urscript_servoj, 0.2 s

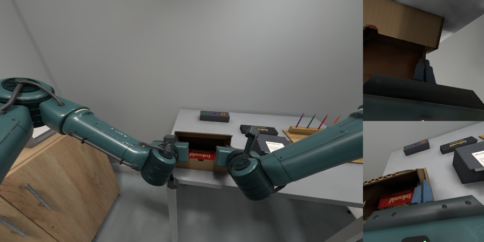R joints 119 23 -132 131 -151 79 131, 489 -101 89, 89 0 -45, -2 -100 -4, 3. L joints 105 29 -118 130 25 -87 117, 489 91 93, 90 1 -44, -2 100 -3, 3. Torso joints 267. Base. Camera 118 13 418, 84 12 -52, 15 -99 0
servoj([2.0718, 0.3932, -2.3057, 2.2823, -2.6441, 1.3738, 2.2842]) # right
rq_move(249) # right
servoj([1.8350, 0.5073, -2.0519, 2.2691, 0.4361, -1.5157, 2.0432]) # left
rq_move(249) # left
set_torso([0.267])
set_base([0.000, 0.000, 0.0000])

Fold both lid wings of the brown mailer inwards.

servoj([2.0376, 0.3787, -2.3267, 2.2906, -2.7248, 1.4332, 2.3318]) # right
rq_move(214) # right
servoj([1.8112, 0.4998, -2.0833, 2.2793, 0.3629, -1.5455, 2.0797]) # left
rq_move(247) # left
set_base([0.000, 0.000, 0.0002])
